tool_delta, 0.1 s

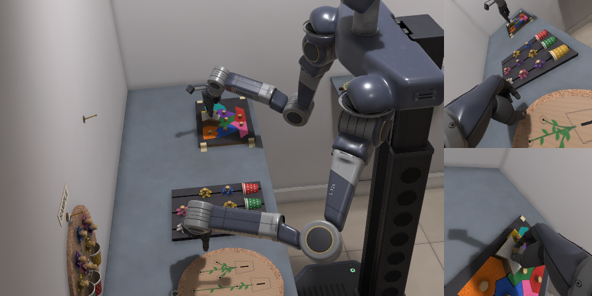R -120 1153 1802, 0 100 0, -30 0 95, 1, tips 15 37 125, 15 62 126, 6 45 65, -10 42 57, -21 41 52. L -122 1132 1093, 0 100 0, 20 0 -98, 13, tips 15 -27 124, 15 -67 125, 6 -44 74, -10 -40 66, -21 -39 60. Base. Camera 1992, -4 59 80, 100 6 0

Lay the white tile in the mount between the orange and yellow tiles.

R499501514499499501499t501509498i501493498m500500500r500500500l501500500 L500500500500500500499t500500500i500500500m500500500r500500500l500500500 B500500500
